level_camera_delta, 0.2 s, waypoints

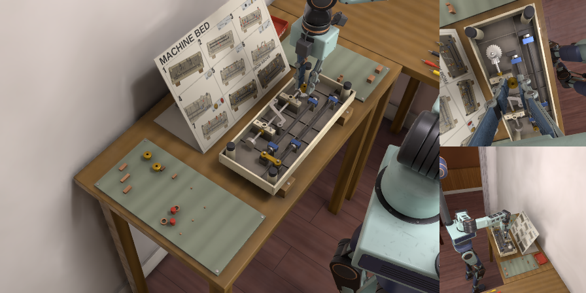R 212 945 926, 0 100 -1, 77 0 -64, 20. Base. Camera 1093, -1 79 61, 100 1 0

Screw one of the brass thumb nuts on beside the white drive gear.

R510510547501483500480 B500500500
